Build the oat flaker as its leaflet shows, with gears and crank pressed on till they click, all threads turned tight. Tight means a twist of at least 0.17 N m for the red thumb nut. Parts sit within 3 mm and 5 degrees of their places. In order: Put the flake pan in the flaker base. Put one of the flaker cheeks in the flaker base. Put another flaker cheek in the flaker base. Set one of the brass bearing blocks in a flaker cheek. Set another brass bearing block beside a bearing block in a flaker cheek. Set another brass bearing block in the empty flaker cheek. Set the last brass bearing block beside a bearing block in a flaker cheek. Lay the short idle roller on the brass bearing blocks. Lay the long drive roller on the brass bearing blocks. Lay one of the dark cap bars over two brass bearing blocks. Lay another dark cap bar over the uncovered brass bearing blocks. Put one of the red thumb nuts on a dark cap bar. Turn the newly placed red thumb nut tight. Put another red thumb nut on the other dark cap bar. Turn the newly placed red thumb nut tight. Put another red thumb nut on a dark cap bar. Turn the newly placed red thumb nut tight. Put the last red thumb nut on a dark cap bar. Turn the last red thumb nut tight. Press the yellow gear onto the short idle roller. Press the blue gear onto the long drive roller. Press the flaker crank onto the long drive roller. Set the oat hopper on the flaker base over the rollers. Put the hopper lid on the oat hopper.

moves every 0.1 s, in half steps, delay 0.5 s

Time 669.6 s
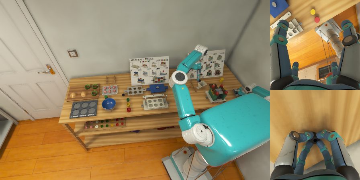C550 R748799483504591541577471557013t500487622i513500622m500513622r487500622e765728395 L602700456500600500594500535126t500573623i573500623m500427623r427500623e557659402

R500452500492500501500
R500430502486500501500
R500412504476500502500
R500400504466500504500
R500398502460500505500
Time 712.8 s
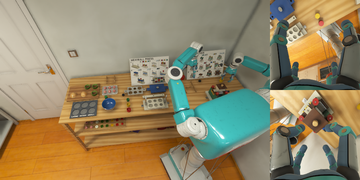C550 R692735477500600498600501509060t500463623i537500623m500536623r464500623e752694438 L597700466500600500594500535126t500573623i573500623m500427623r427500623e552659411

hold
hold
hold
hold
hold
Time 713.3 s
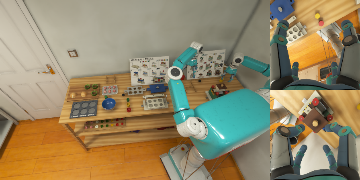C550 R692735477500600498600501509060t500463623i537500623m500536623r464500623e752694438 L597700466500600500594500535126t500573623i573500623m500427623r427500623e552659411

done
